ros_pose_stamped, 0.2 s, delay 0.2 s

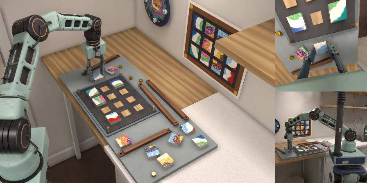R 299 571 46, 0 0 -100, -90 -43 0, 47. Base. Camera 324 -676 1000, 11 75 -65, 99 -14 0
pose: {position: {x: 0.2985, y: 0.5712, z: 0.0456}, orientation: {x: -0.847, y: 0.532, z: 0.000, w: 0.001}}
gripper: {position: 0.0470}
base: {forward: 0.0000, left: 0.0000, turn_left: 0.000}

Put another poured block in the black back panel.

pose: {position: {x: 0.3071, y: 0.5591, z: 0.0863}, orientation: {x: -0.847, y: 0.532, z: 0.000, w: 0.002}}
gripper: {position: 0.0412}
